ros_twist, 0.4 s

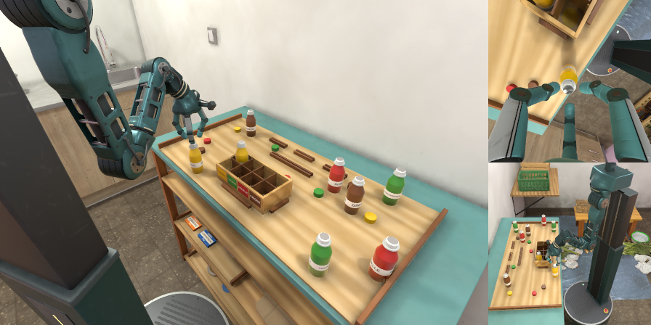R 390 -24 159, 0 -1 -100, -86 51 0, 38, tips 0 -27 153, 23 13 152, -24 14 153. Base. Camera -266 -475 577, 76 31 -57, 35 -94 -4

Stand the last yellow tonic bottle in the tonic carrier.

twist: {linear: {x: 0.001, y: 0.012, z: -0.012}, angular: {x: -0.01, y: 0.00, z: 0.03}}
gripper: {position: 0.038}
thumb: {thumb_x: 0.000, thumb_y: 0.000, thumb_z: 0.000}
index: {index_x: 0.000, index_y: 0.000, index_z: 0.000}
middle: {middle_x: 0.000, middle_y: 0.000, middle_z: 0.000}
cmd_vel: {linear: {x: 0.000, y: 0.000}, angular: {z: 0.000}}
